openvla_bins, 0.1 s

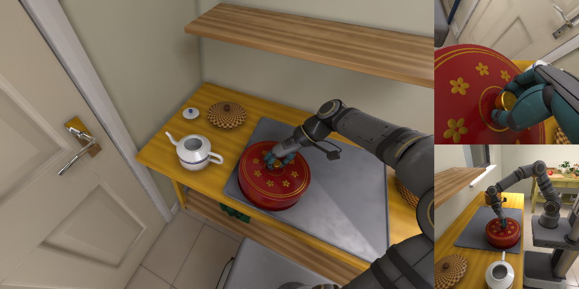R 187 66 613, -1 64 77, -100 7 -7, 16, tips 13 26 103, 18 57 105, 4 53 104. Base. Camera 1439, 0 -62 -78

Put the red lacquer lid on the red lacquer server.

128 131 130 128 128 128 3 128 128 128 128 128 128 128 128 128 128 128 128
